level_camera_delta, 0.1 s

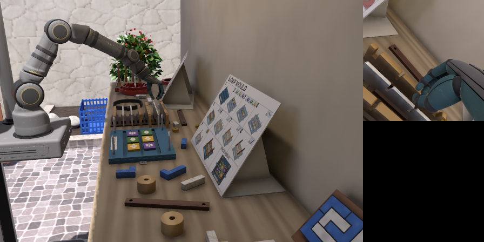R -123 378 1473, 0 100 0, 98 0 18, 7, tips 13 31 103, 18 49 104, 3 51 104. Base. Camera 490, 0 32 95, 100 0 0

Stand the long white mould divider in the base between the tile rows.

R501533501501500500509t500495502i500505501m500503501
